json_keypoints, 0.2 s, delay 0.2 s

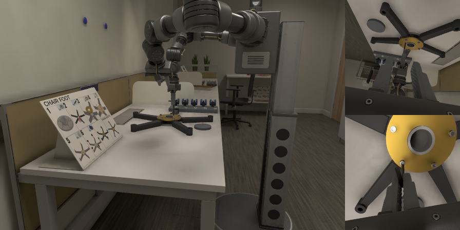R 488 -85 147, 0 0 -100, 3 -100 0, 5. L 450 267 306, 0 -71 -71, 100 0 0, 30. Base. Camera 142 1365 429, 23 -94 -24, -97 -24 0
{"right": {"points": [487.8, -84.9, 266.9, 487.7, -72.6, 146.8, 488.3, -97.9, 146.9]}, "left": {"points": [450.0, 351.8, 390.9, 474.6, 266.7, 306.1, 424.9, 266.8, 306.2]}, "base": [0.0, 0.0, 0.000]}

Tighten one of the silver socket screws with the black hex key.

{"right": {"points": [486.5, -81.3, 270.6, 478.2, -76.2, 150.6, 495.5, -86.3, 150.6]}, "left": {"points": [450.0, 351.7, 390.5, 474.6, 266.8, 305.7, 424.9, 266.8, 305.8]}}
